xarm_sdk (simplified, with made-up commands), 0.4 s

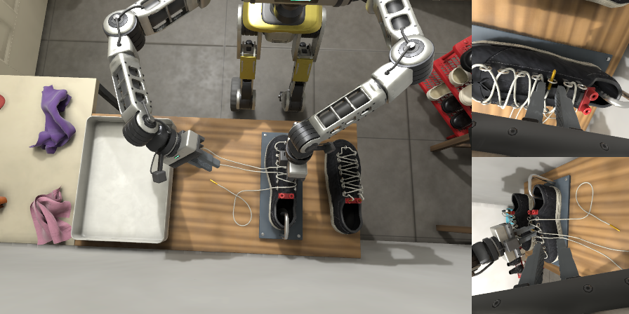R 568 -206 1086, 24 71 -67, 24 -71 -66, 20. L 566 20 966, 31 0 -95, 95 0 31, 16. Base. Camera 687 -129 1866, -18 -2 -98, -5 100 -1
right.set_servo_cartesian([568.3, -205.7, 1086.2, -135.1, -20.1, 0.1])
right.set_gripper_position(155)
left.set_servo_cartesian([566.0, 19.9, 965.8, 162.2, -0.1, 90.2])
left.set_gripper_position(124)
base.move(0.0, 0.0, 0.0)

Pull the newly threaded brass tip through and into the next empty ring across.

right.set_servo_cartesian([568.2, -205.7, 1086.3, -135.1, -20.1, 0.1])
left.set_servo_cartesian([561.6, 44.6, 978.1, 162.3, -0.2, 90.2])
